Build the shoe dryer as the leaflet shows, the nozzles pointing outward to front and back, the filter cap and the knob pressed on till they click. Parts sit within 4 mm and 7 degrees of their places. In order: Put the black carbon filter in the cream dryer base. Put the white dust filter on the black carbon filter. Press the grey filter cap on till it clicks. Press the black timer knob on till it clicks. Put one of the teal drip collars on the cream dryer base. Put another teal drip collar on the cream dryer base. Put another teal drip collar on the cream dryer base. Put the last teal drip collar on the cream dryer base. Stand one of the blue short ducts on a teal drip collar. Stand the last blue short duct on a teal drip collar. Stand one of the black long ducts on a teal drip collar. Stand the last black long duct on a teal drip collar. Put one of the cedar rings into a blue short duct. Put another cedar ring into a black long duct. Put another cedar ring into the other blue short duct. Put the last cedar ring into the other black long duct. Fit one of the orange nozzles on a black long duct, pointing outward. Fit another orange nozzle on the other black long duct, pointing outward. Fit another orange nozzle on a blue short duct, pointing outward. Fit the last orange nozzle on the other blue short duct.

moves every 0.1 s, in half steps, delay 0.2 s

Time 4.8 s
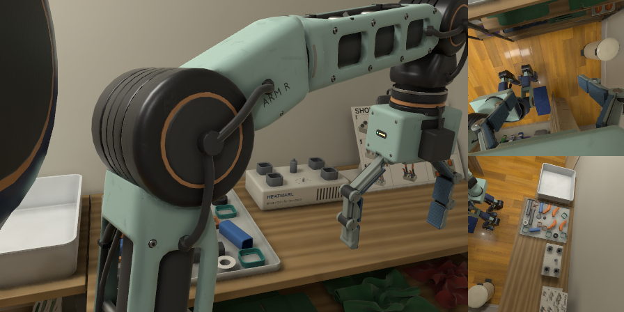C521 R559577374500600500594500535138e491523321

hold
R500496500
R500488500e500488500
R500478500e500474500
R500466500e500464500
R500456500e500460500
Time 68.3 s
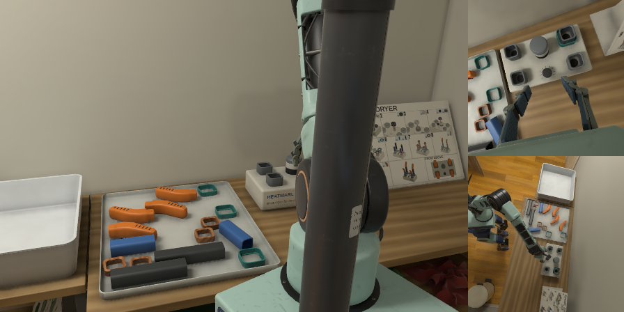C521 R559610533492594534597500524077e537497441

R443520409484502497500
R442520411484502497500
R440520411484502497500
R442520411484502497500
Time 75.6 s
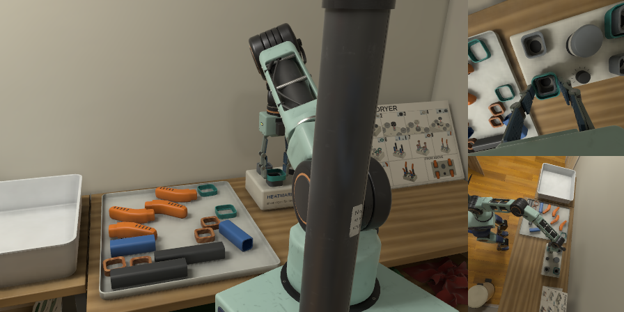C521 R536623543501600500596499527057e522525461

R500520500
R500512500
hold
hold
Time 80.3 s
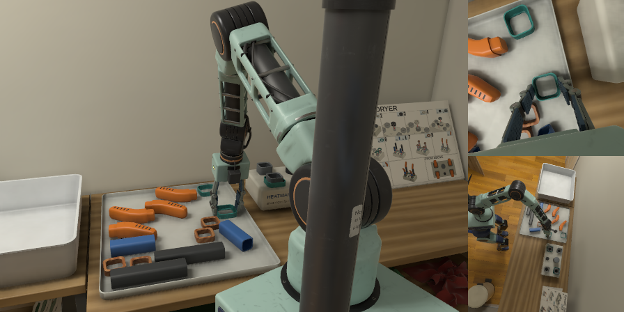C521 R498646525493597524596500528058e504514447

hold
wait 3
R500478500
R504454503
R513432515
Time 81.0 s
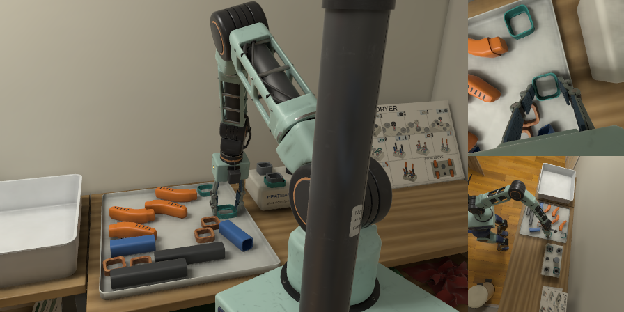C521 R498645525493597524596500528058e504514447

R526424532
R537424548
R547432560
R553444570
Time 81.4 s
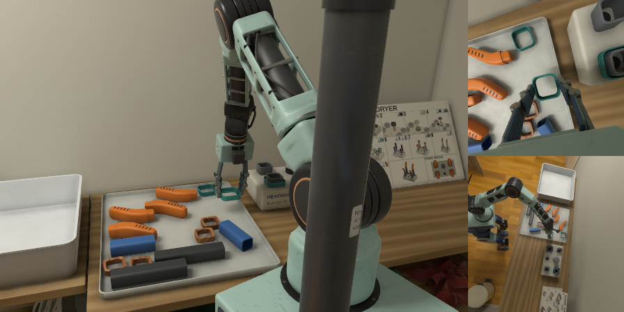C521 R502630530493597525596500528058e506508444

R560452577
R560458577
R562462578502502500500
R562470580
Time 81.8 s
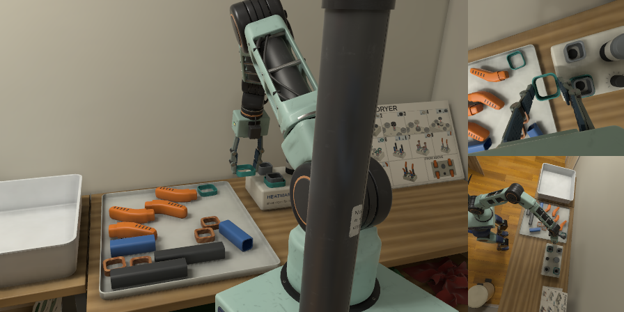C521 R514618545493597524596500527058e513510448

R559480575
R544502558
R526522536
R511528518
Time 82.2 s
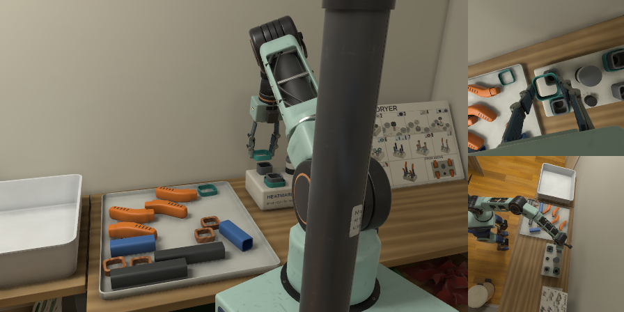C521 R527612561493597524596500527058e522521458

R505522507
R500512500
hold
R500500500
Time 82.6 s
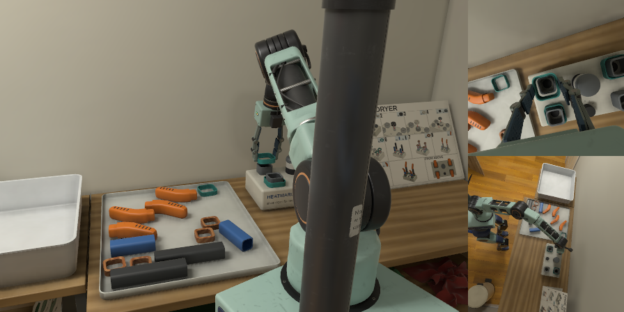C521 R530618564493597524596500527058e525527463

hold
hold
hold
R500506500
R500512502498500498500
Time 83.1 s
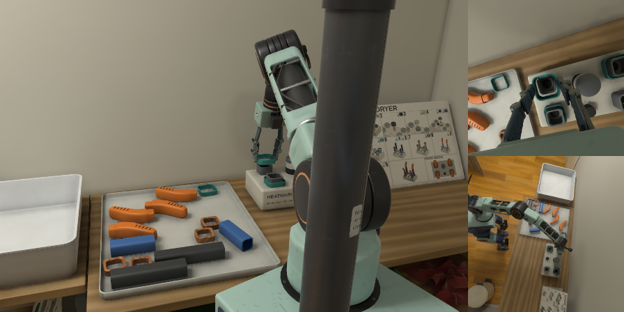C521 R530618564493597525596500527058e525527463

R500514502
R500512500
R500514498
R500516500
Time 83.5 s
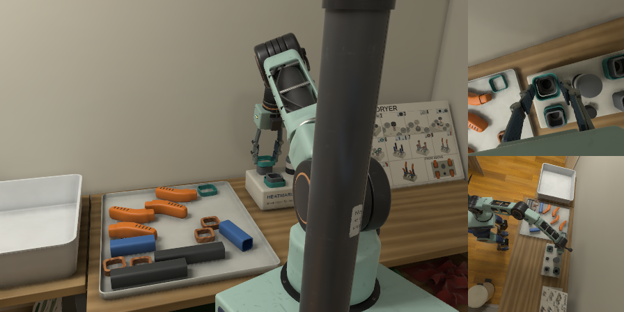C521 R530620565494597524596499527058e525529463

R502524500
R502528500
R502526498e495512505
R502522500e493510503
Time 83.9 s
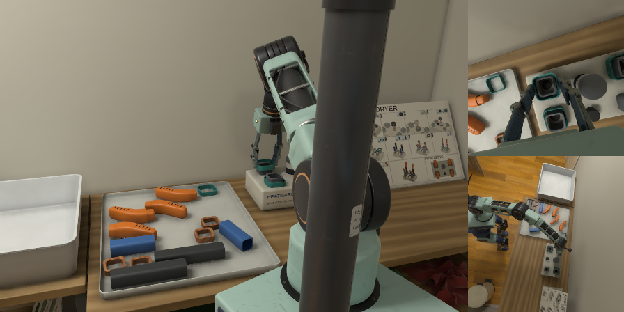C521 R530624564494597524596499527058e525531464

R502514500e498506502
Re500502500
R502504500500500500500
hold
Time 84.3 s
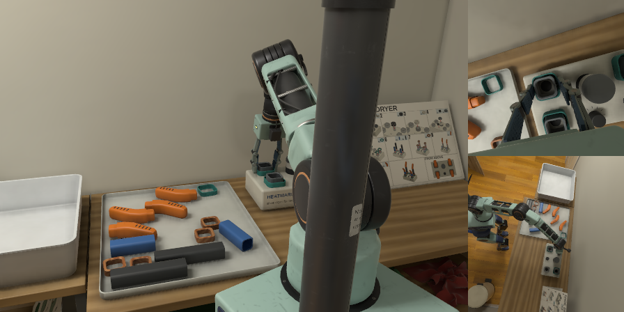C521 R530628564494597524596499527058e524532465

hold
R502504500500500500519
hold
R500502500
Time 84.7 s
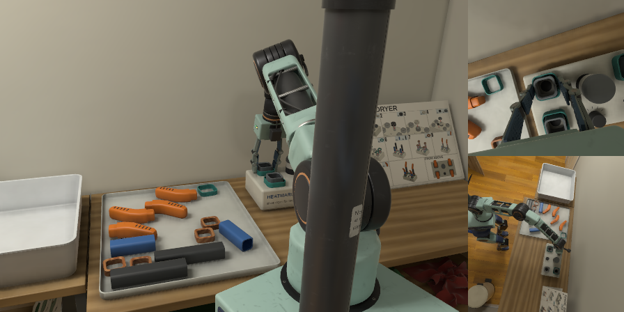C521 R530628564493597524596500527058e524532465

hold
hold
hold
R498480500
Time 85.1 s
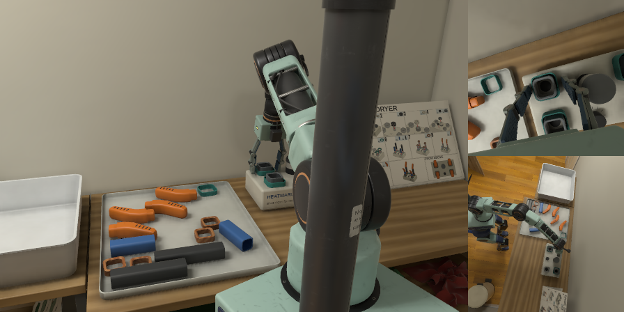C521 R530628564493597524596500527077e525533465

R494458499
R476442497500498500500
R454444497500496500500
R429464496500496500500
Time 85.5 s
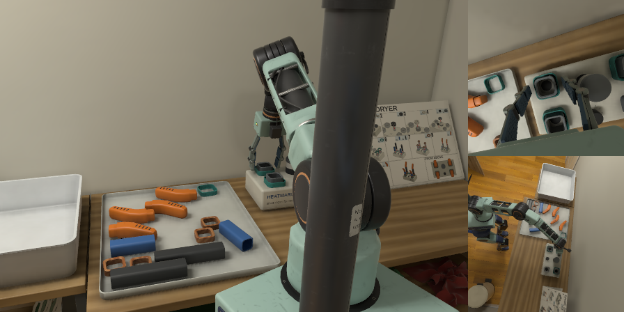C521 R529624564494597524596500527077e524530464

R411488497500494500488
R401508495500494500500
R401520495500494500500
R407526494500494500500
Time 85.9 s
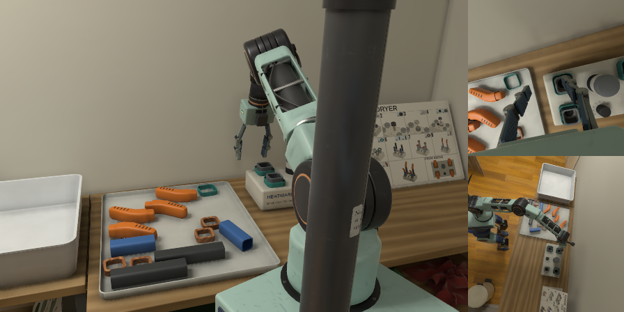C521 R515616564493597525595500530076e518527461

R409534494500494500500
R413538495500494500500
R425542495502494500500
R449544498
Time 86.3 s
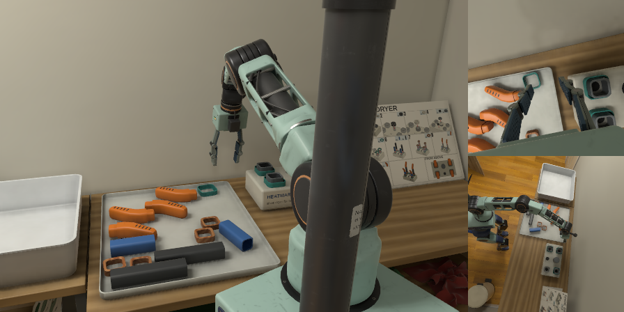C521 R494621563492597524594499534065e509533461

R474542499
R492534500500500502500
R498524500
R500510500
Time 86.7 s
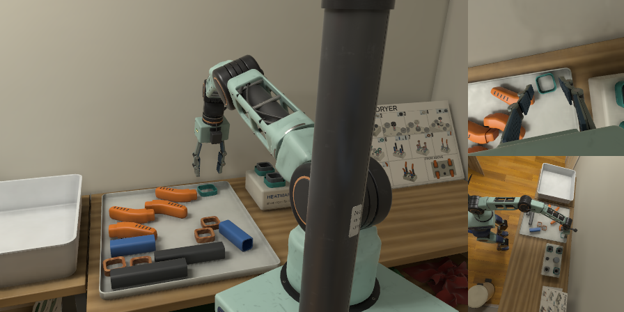C521 R483631562492597525593499537065e504541461

R500504500
hold
hold
hold
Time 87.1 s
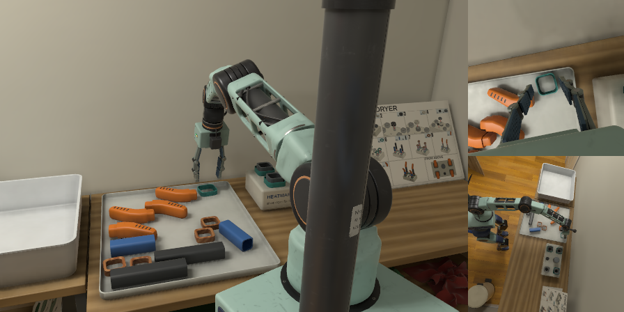C521 R482634562491597524593500537065e504543462

R498516500500498500500
R498534500
R498544500e493526503
R500540500e493524503
R500534498
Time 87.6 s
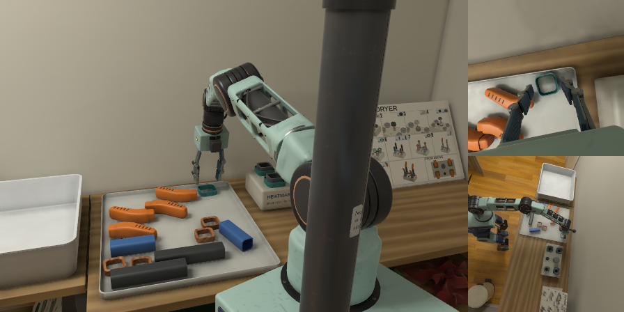C521 R482638562491597524593500538065e504545462

R502524500
R500512500
hold
hold
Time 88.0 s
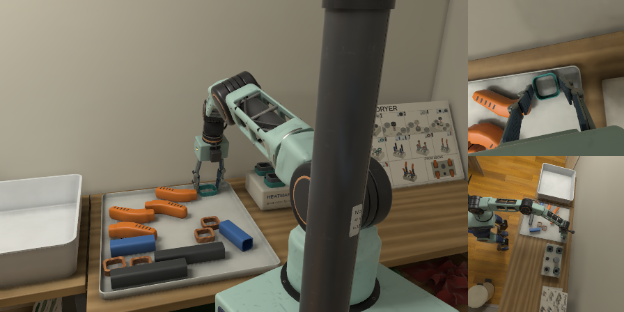C521 R482645562491597524593500538065e504549463

R500500500500500500460
R500500500500500500460
R500500500500500500460
R500500500500500500490
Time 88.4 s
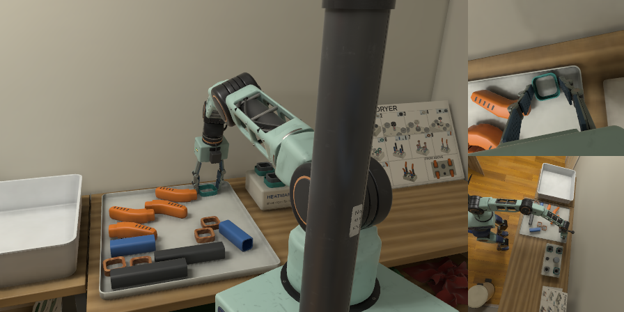C521 R482645562490597524593500538063e504549463

R500500500500500500490
R500500500500500500490
hold
hold
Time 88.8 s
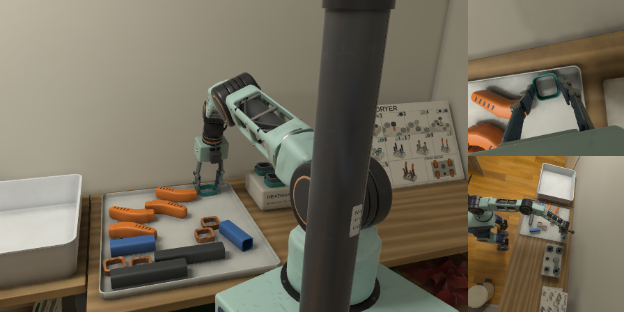C521 R482645562491597524593500538058e504550463

R502478500
R506456499
R517432497
R533424498
R553420498500502500500
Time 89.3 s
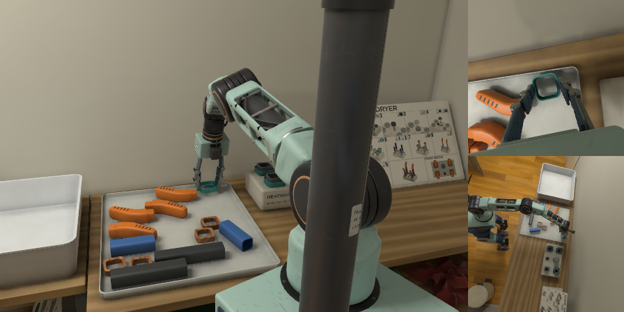C521 R483641562490597524593500538057e504546462

R568428495
R576436495498502500500
R582444496
R589450495500504500500
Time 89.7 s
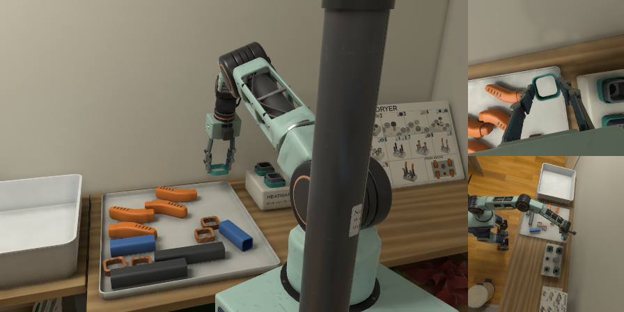C521 R493624561490596525593500537057e508532460

R593452494
R591458494500504498500
R595466496e533478496
R597472495498502500500
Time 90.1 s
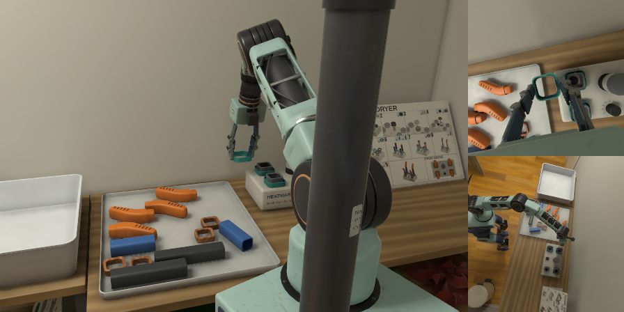C521 R512613560490596525594500535057e517521458

R599476493498504500500
R601482496
R601490496500504500500
R601496496
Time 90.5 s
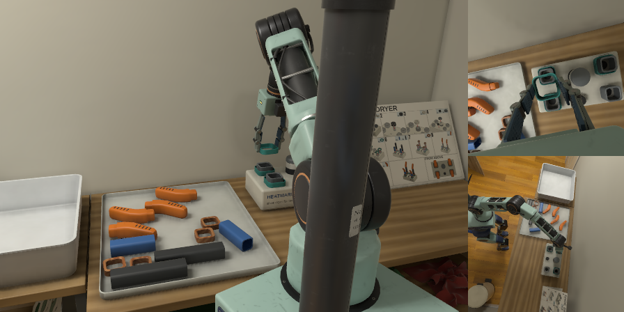C521 R534606558492597525595500533057e526517457

R601500494500504498500
R601508494500504498500
R599514495
R597522495500504500500
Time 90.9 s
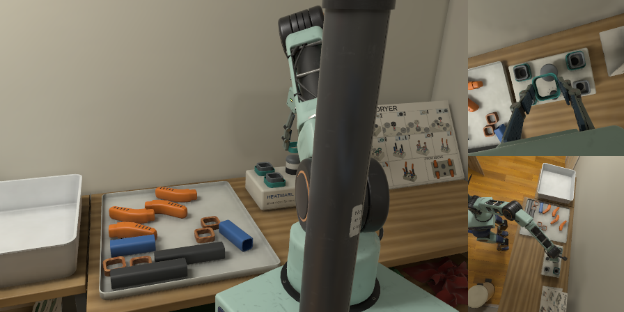C521 R556605557492597525595500530057e537516458

R589528495
R562536498
R533540498502502498500
R513534498
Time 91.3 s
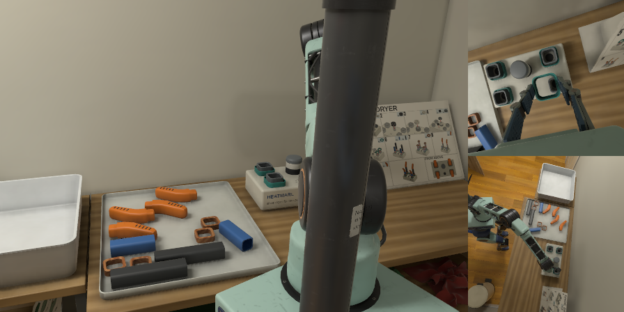C521 R575608556493597525596500528057e548520460

R502522498
R500512500
hold
hold
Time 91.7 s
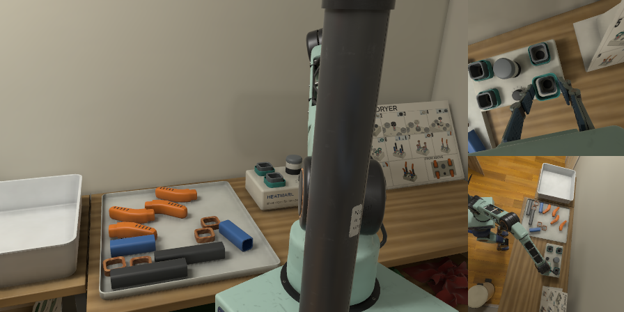C521 R581616555494596526596499527057e551523461

R500500500
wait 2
R500506498498500502500
R502512498
R502516498500500502500
